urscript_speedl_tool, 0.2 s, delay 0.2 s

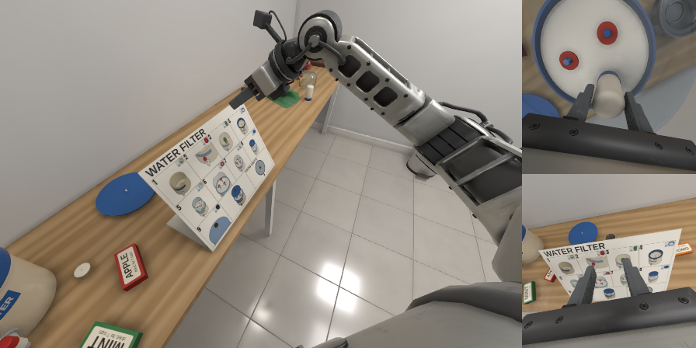R -48 212 446, -70 65 30, 39 0 92, 43. L -663 357 104, 0 100 0, -96 0 -27, 47. Base. Camera 577, 0 73 69, 100 0 0

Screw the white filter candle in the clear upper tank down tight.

speedl(in_tool([0.000, 0.000, 0.000, 0.00, 0.00, 0.00]), a=5) # right
rq_move(156) # right
speedl(in_tool([-0.004, -0.001, 0.000, 0.00, 0.00, -0.02]), a=5) # left
rq_move(235) # left
set_base([0.000, 0.000, 0.00])
